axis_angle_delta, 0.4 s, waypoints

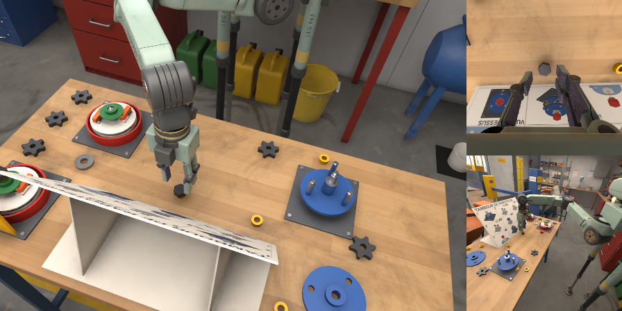R 757 -126 71, 1 0 -100, 19 98 0, 43. Camera 1168 23 680, -63 -6 -78, -15 99 5

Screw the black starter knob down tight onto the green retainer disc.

position: 0.0 0.0 -3.9; rotation: -0.43 0.82 0.39 0.3
